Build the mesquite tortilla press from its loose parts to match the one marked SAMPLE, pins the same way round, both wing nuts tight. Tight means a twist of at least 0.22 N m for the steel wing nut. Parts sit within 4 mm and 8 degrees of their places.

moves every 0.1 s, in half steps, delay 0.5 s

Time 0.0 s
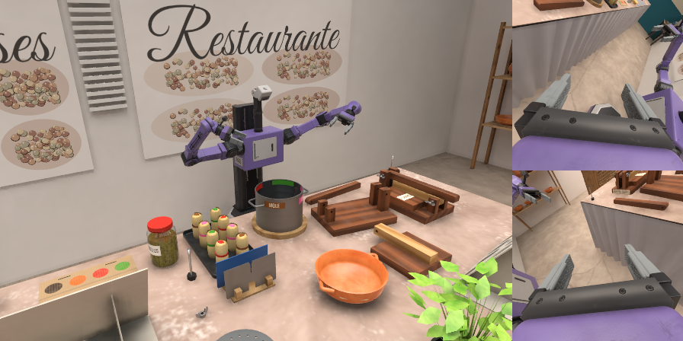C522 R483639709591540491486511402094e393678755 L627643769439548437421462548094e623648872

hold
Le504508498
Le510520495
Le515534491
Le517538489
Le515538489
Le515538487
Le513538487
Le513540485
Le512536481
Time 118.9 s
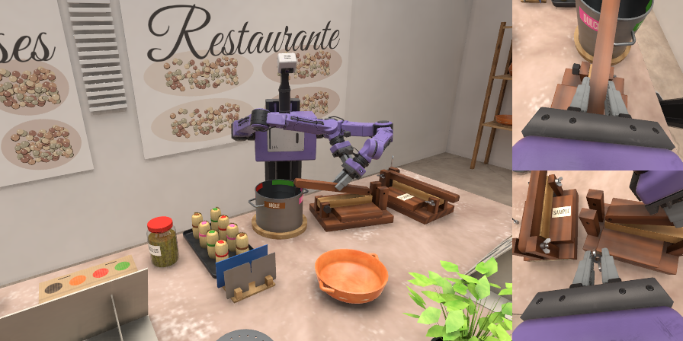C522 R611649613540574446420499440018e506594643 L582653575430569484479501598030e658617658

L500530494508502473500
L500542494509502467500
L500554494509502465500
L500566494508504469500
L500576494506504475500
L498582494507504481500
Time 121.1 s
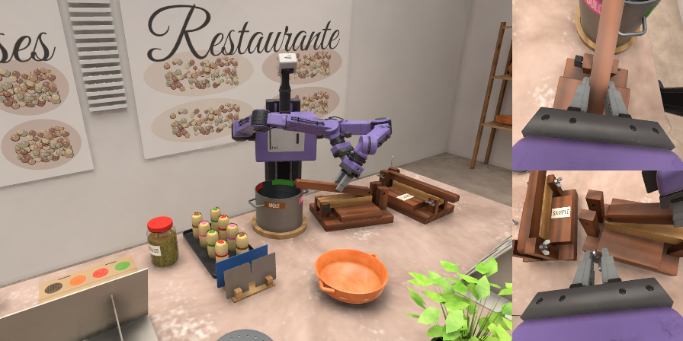C522 R611649612540574446420500441018e506594643 L583654573444582489479499598030e654611654

hold
hold
hold
L500500502
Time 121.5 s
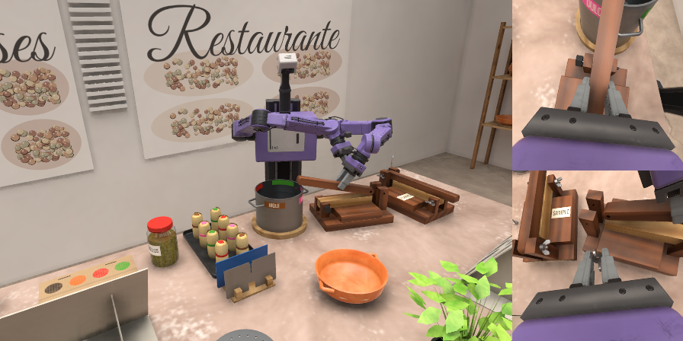C522 R611649612540574446420500441018e506594643 L585652574442580489480499598030e654611655

L502498504
L503498508500500498500
L505496510
L505496510
hold
L504498506
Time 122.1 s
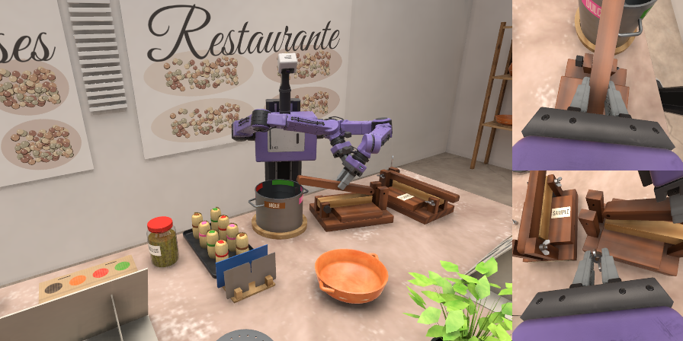C522 R611649612540574446420500440018e506594643 L585652574441580489481499598030e654611655

L506500503
L510500503
L512500505
L514500505
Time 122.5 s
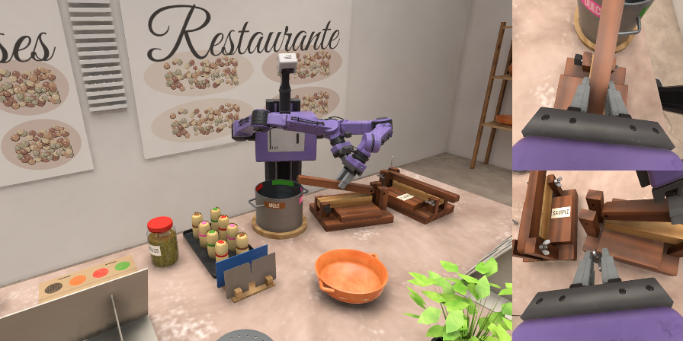C522 R611649612540574446420500440018e506594643 L586652575442581489481499598030e655611656

L516500505500500498500
L516500505
L516500505
L516500505
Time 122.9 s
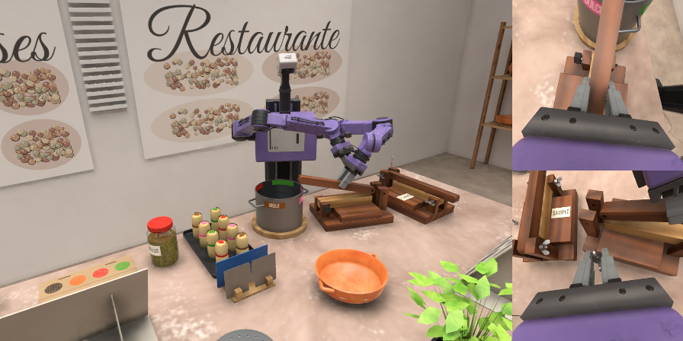C522 R611649612540574446420500440018e506594643 L587652575442581489481499598030e656611656

L516500503
L516500503
L516500503
L516500505
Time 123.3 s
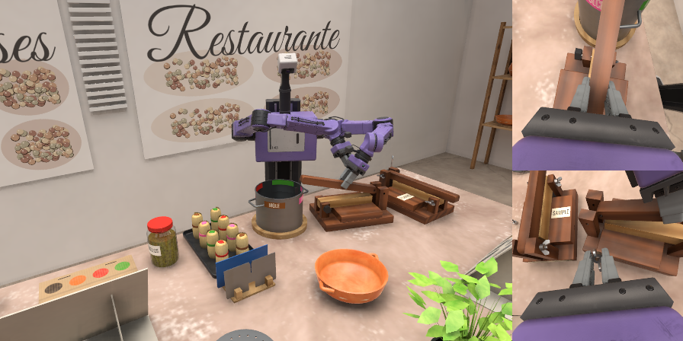C522 R611649612540574446420500440018e506594643 L589652576443581489481499598030e657611657

L516500505500500498500
L516498505
L514500503
L510504501502500496500
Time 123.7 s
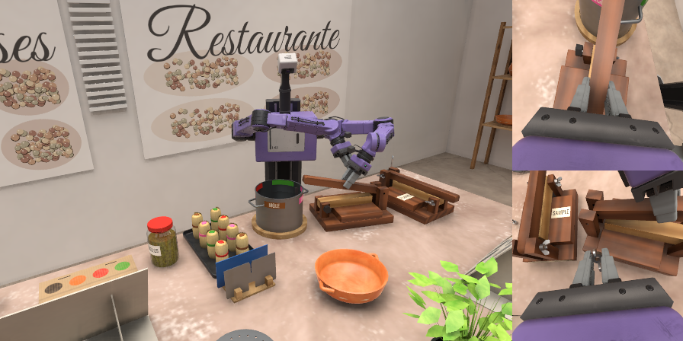C522 R611649612540574446420500440018e506594643 L592652576443581489481500598030e658611659

L506510500501500492500
L502512498501498490500
L500514498501498488500
L500516498501498488500
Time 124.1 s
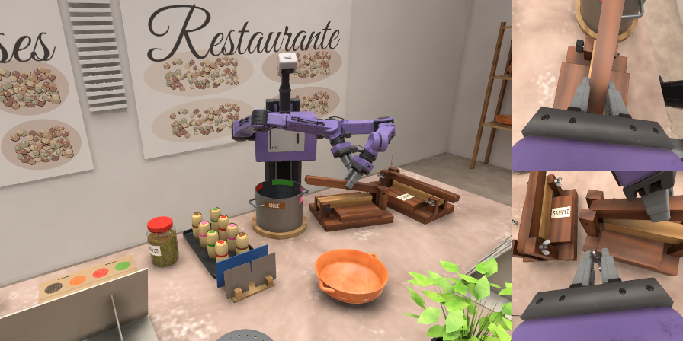C522 R611649612540574446420500440018e506594643 L594653577444582489481500598030e659611660

L502516498503498488500
L502516498503498488500
L500516500503498488500
L498516500503500488500
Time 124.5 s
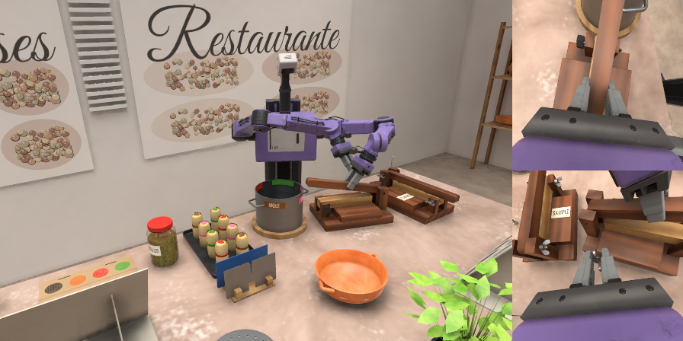C522 R611649612540574446420500441018e506594643 L595654577447584489480500598030e658611659

L498516500503500488500
L498516500503500490500
L500516500501500488500
L500518500503500486500
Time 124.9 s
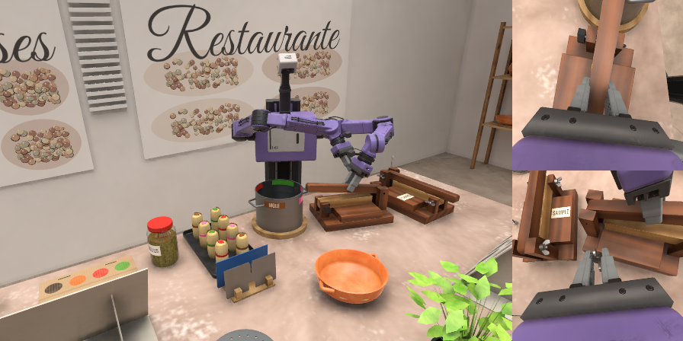C522 R611649612540574446420500441018e506594643 L595657576454588490479500598030e656610658

L498514500501500488500
L498512500501500490500
hold
hold
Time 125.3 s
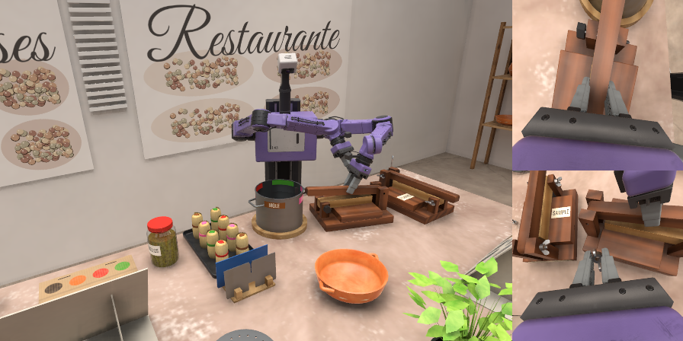C522 R611649612540574446420500440018e506594643 L595660576459591492479499598030e655609656

hold
L500498502
hold
hold
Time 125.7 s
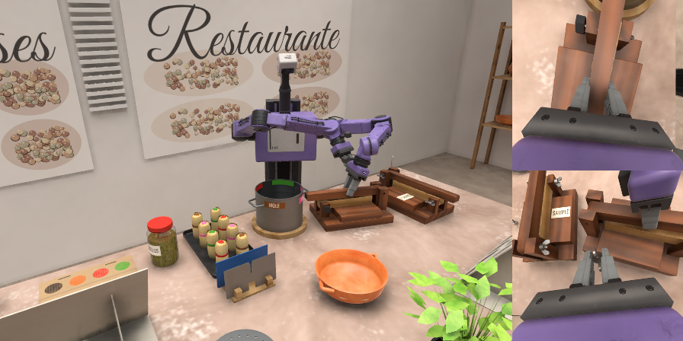C522 R611649612540574446420500440018e506594643 L595662576464593492478500598030e654608655

hold
hold
L500500502502502500500
L500502502502502498500
L500506504
L500508506502504496500
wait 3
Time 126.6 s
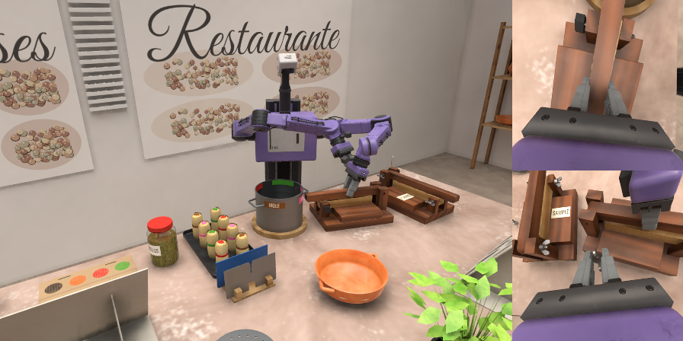C522 R611649612540574446420500441018e506594643 L595662576465593492478500598030e654608655

hold
L498506502502500498500
L498508502502500496500
hold
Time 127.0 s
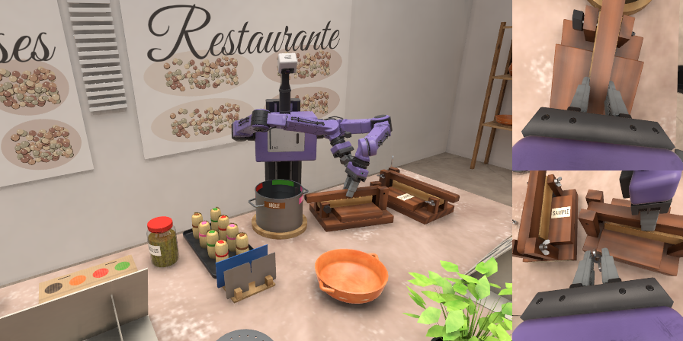C522 R611649612540574446420500441018e506594643 L595663577466594494480500598030e653608654

hold
L498508502
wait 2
Re497514492
Re494544478
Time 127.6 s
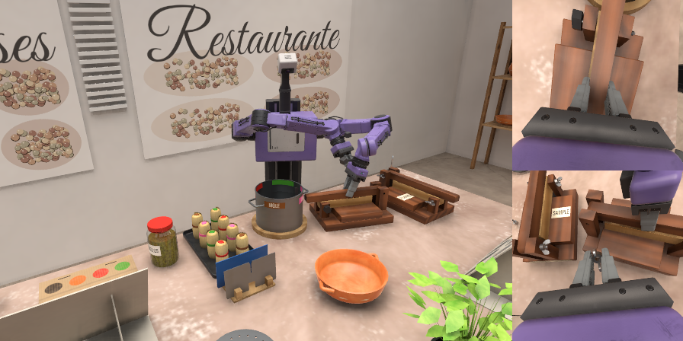C522 R611649613540574446420500441018e506594643 L595663577467594493480500598030e653608654

Re493574468
Re493598464
Re500608470
Re502612478
Re507612487
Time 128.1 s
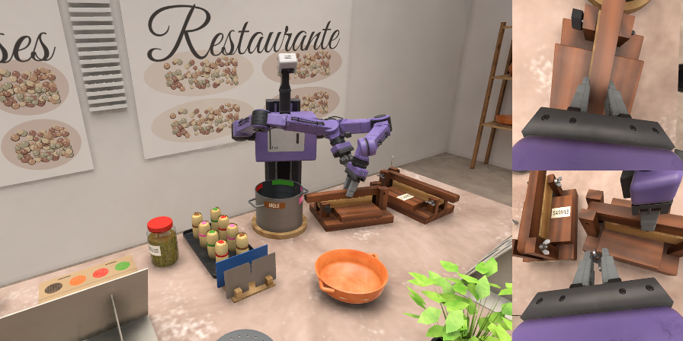C522 R611649613540574446420500440018e506596642 L595663577468594494480500598030e653608654

Re514612497 Le498502496
Re521608506
Re521606514
hold
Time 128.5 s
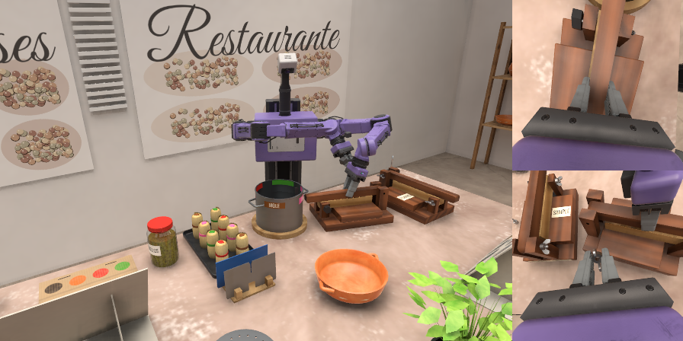C522 R611649613540574446420500440018e505607638 L595663577468594494480500598030e653608654

Re513546511
hold
hold
hold
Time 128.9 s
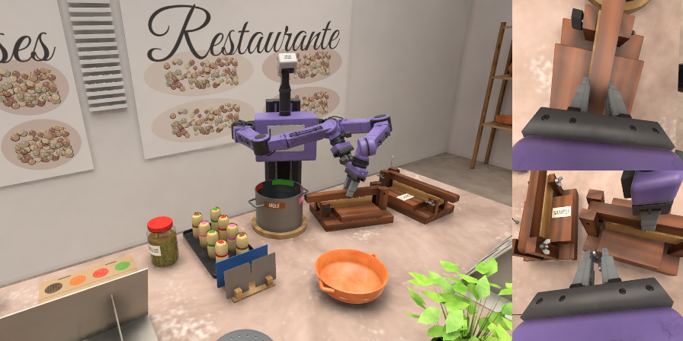C522 R611649613540574446420500440018e508627637 L595663577468594494480500598030e653608654

hold
hold
L500498500500500500500
hold
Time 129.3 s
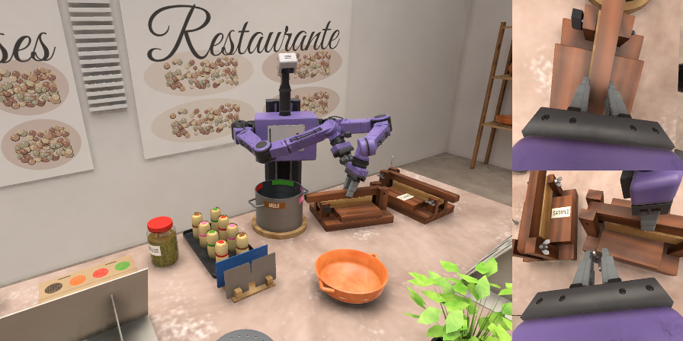C522 R611649612540574446420500440018e509633638 L595663577468594494480500598030e653608654

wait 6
L500500500500500500530
hold
hold
hold
hold
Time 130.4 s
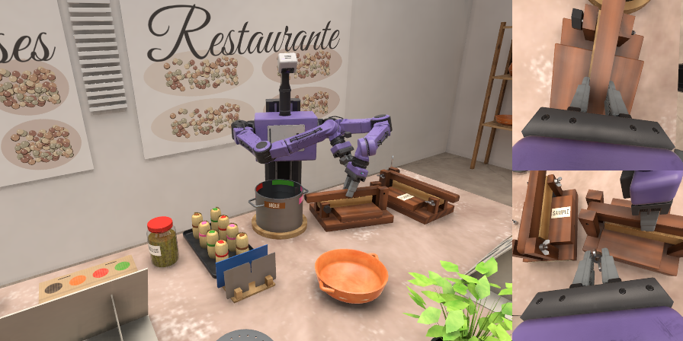C522 R611649612540574446420500441018e509633638 L595663577468594494480500598030e653608654

R494496500494498498500 L498492502502500498500
R488492501488494495500 L498480502
R476486500477490492500 L498450502500502498500
R464480501467486489500 L498418500500504498500
R456474504461484485500 L496392496496514496500
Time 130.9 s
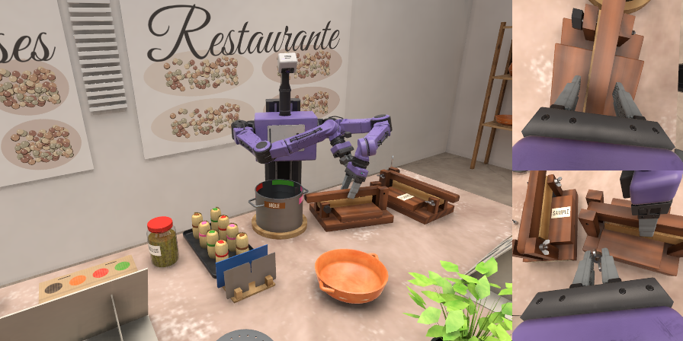C522 R611649612540574446420500441018e509633638 L596663577468594494480500598060e653608654

R450472506455482484500 L495382492493526493500
R448470506455480484500 L495386486491538491500
R448472506453480484500 L495392482489546489500
R448470506453480484500 L492404481487550489500
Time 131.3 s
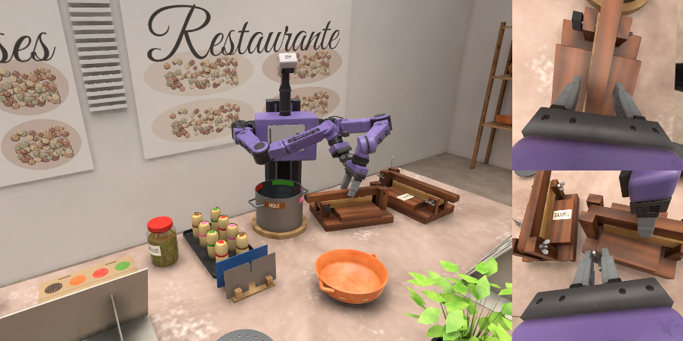C522 R609648612543569442421497438018e506634637 L595660577468595494480499598060e652607654

R448470506453480484500e412534499 L490414479485552491500
R449470508453480484500 L490428479485552491500
R449470508453480484500 L488440477485552491500
R447470508453480484500 L486454475483552493500
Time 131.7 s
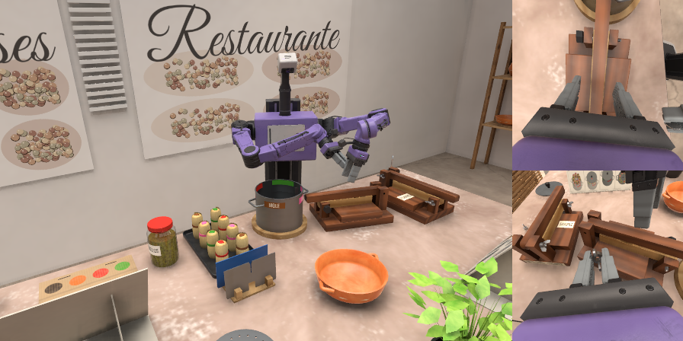C522 R602644613554551433427489433018e495637634 L595643576471596495493503600060e649600654

R447468510453478484500 L482468471483552493497
R447468510453478484500 L480484472484550495500
R447468512452480482500 L478500472482550495500
R447470512452480482500 L476518472482550497500
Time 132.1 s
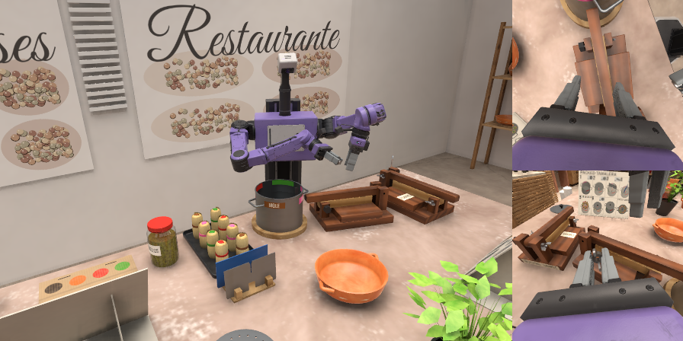C522 R593639614566526429433476429018e477643633 L594629572475597495524511597060e640592650

R447470514450480482500 L474534472482552499496
R447472514451480484500 L470550472482552499500
R445474515451480486500 L465562471482552501500
R445480513451482490500 L464576473482552501500
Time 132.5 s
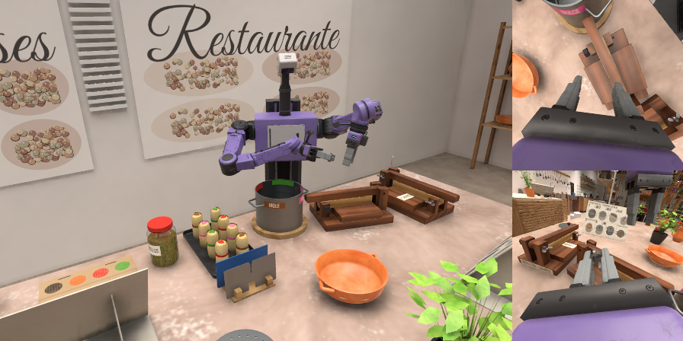C522 R586634615574506433438465429018e467646635 L591625568476597494546517587057e636590648

R447488508450488496500 L462588475482552503497
R454504500452496508500e448524546 L460604477482550505500
R463518491457508520500 L456616480483550507500
R477532484464518529500 L456624482485548507500
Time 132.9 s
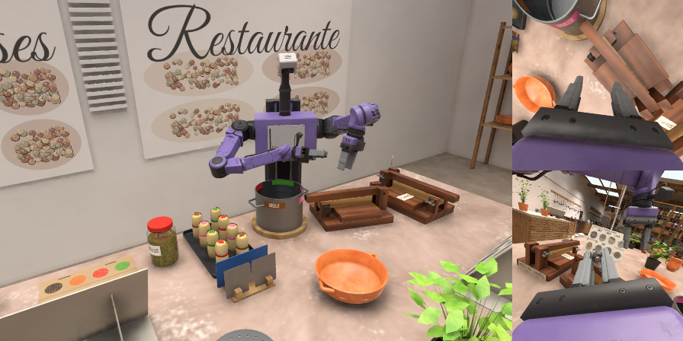C522 R577629617580480444442452434018e450653643 L586631564474596491570525567053e633593645

R486540477473526534500 L457622483485546507500
R492546475479530538500 L463610487488538505500
R496550472483534540500 L467594491490528505500
R498550472485534539500 L473576492
